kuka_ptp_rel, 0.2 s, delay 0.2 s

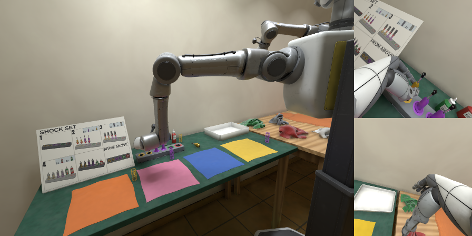R joints 106 41 -65 98 -104 94 -101, 561 31 498, 0 0 -100, 100 0 0, 104, tips 9 -10 133, 25 112 135, 7 113 135, -11 113 131. L joints 8 97 -82 93 118 49 66, 368 775 100, 81 -28 -52, -31 -95 3, 4, tips 16 -35 134, 17 -62 135, 7 -48 68, -11 -47 60. Torso joints 793. Base. Camera -537 626 482, 97 -4 -25, -6 -100 -6

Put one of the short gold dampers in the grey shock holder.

L: PTP_REL {A1 -0.11, A2 -0.98, A3 0.08, A4 -0.94, A5 -0.15, A6 0.03, A7 -0.02}
L: GRIP(0.0)
